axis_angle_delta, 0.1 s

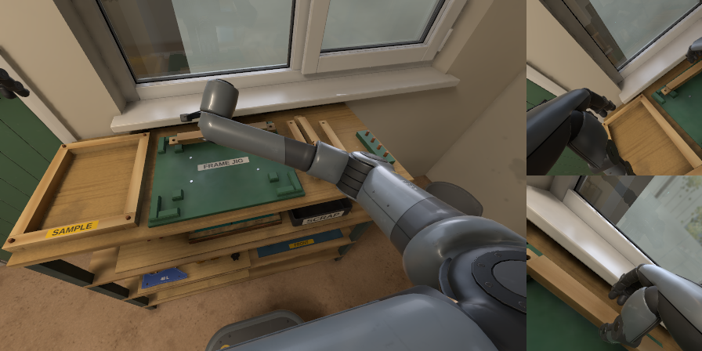R 697 -20 74, 18 -4 -98, 98 -1 18, 41, tips 17 18 124, 26 75 125, 6 76 124, -15 76 121. L 511 327 305, 0 0 -100, -100 0 0, 96, tips 17 13 122, 29 -106 123, 6 -107 125, -18 -107 121. Base. Head -14 50. Camera 125 -19 488, 62 -15 -77, -24 -97 0

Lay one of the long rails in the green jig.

right position: 0.1 -0.1 -0.9; rotation: -0.25 -0.93 -0.28 0.5; gripper: 4.1; thumb: 0.0 0.0 0.0; index: 0.0 0.0 0.0; middle: 0.0 -0.1 0.0; ring: 0.0 0.0 0.0
left position: 0.0 0.0 0.0
base: 0.0 0.0 0.0
